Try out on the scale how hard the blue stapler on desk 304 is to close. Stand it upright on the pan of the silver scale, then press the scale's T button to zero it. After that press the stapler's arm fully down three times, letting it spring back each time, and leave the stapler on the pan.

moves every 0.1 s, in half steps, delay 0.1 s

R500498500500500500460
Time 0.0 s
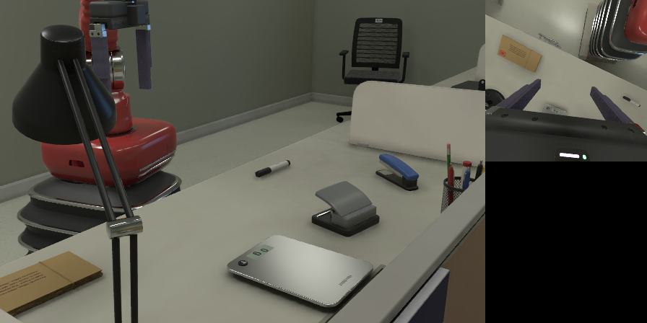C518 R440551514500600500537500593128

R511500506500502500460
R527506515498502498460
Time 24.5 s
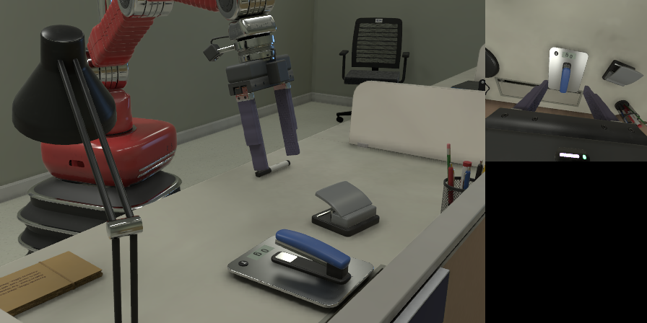C518 R512573475519597486559500581091

hold
R500498500
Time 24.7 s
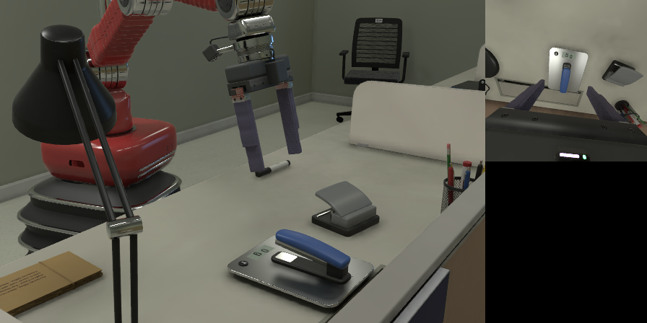C518 R512573475520597486559500581114

hold
hold
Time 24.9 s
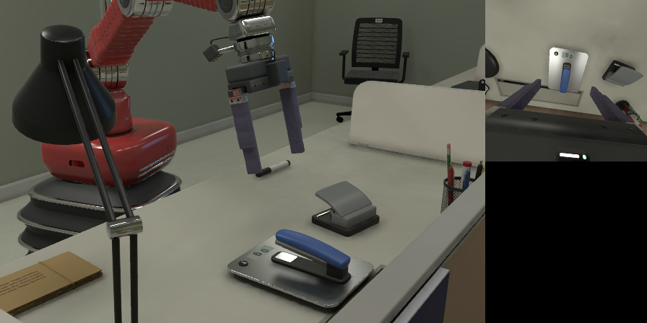C518 R512573475519597486559500581127

hold
hold
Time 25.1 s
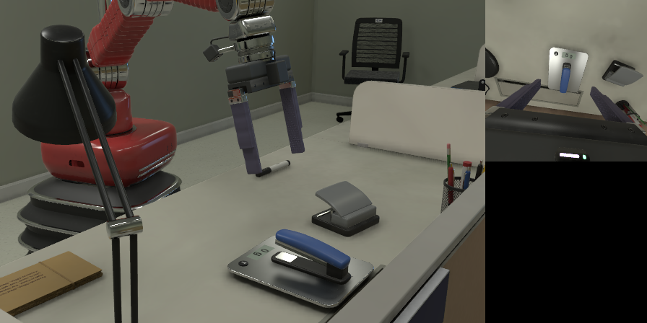C518 R512573475519597486559500581128

hold
hold
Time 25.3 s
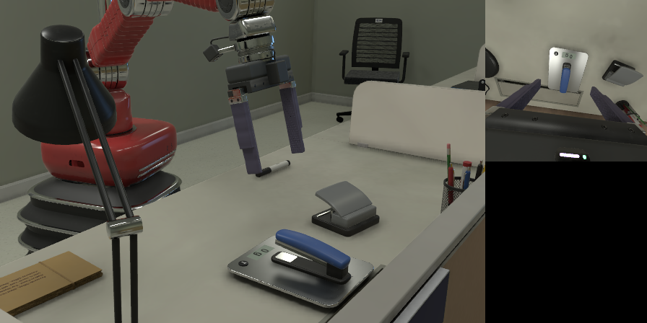C518 R512573475519597486559500581128

hold
hold
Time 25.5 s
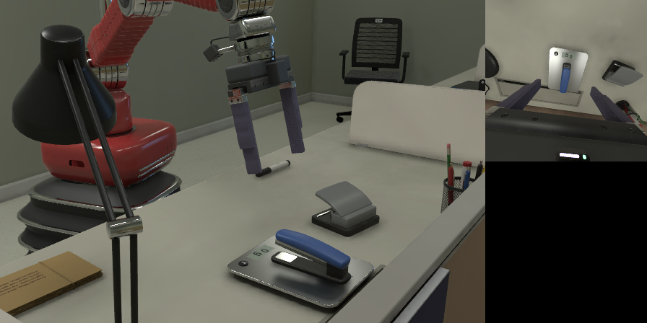C518 R512573475519597486559500581128

hold
hold
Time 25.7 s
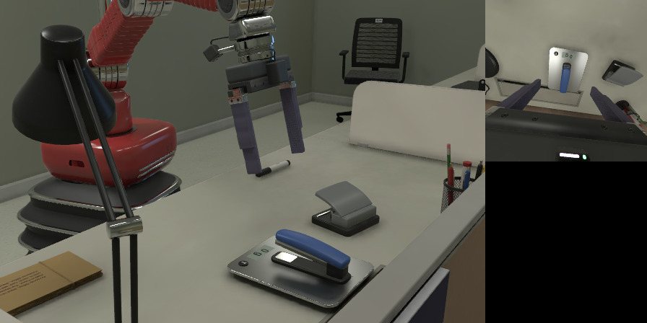C518 R512573475519597486559500581128

done
